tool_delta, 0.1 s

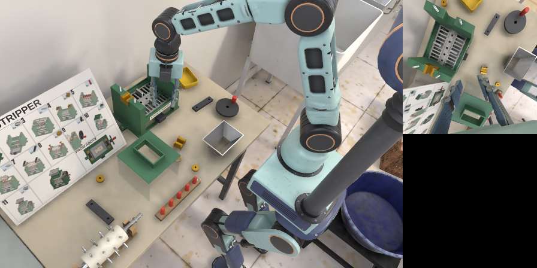R -18 780 710, -1 100 0, 100 1 1, 46. Base. Camera 1749, 11 80 60, 99 -13 0

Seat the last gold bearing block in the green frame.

R489525528499500519500 B500500500
